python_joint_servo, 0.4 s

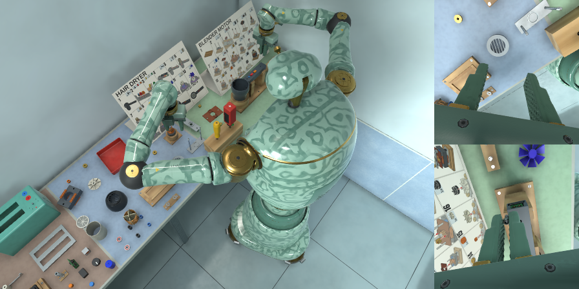R joints 109 55 -98 96 -119 108 -94, 516 -312 995, 1 0 -100, -98 -18 -1, 8. L joints 109 64 -85 123 144 -123 62, 400 280 1047, 0 0 -100, -66 -75 0, 46. Torso joints 296. Base. Camera -239 529 2029, 41 -29 -86, -63 -78 -4
right.servo_j([1.899, 0.953, -1.719, 1.680, -2.082, 1.882, -1.633])
right.gripper.move(0.008)
left.servo_j([1.898, 1.125, -1.488, 2.152, 2.512, -2.147, 1.075])
left.gripper.move(0.046)
torso.move(0.296)
base.move(0.000, 0.000, 0.000)

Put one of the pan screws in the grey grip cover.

right.servo_j([1.883, 0.798, -1.651, 1.846, -2.082, 1.914, -1.315])
right.gripper.move(0.007)
